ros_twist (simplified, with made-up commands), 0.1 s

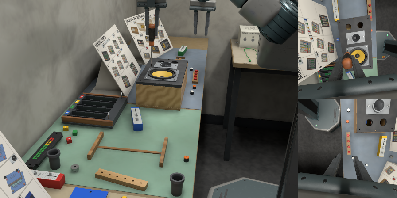R 444 -382 1032, 0 0 -100, 100 0 0, 46. L 608 -69 1086, 0 0 -100, -98 -17 0, 29. Base. Camera 97 1354 1451, 31 -85 -42, -94 -35 1

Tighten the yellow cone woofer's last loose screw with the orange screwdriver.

right_twist: {linear: {x: 0.000, y: 0.000, z: 0.000}, angular: {x: 0.00, y: 0.00, z: 0.00}}
right_gripper: {position: 0.046}
left_twist: {linear: {x: 0.005, y: -0.002, z: -0.029}, angular: {x: 0.00, y: 0.00, z: 0.00}}
left_gripper: {position: 0.000}
cmd_vel: {linear: {x: 0.000, y: 0.000}, angular: {z: 0.00}}
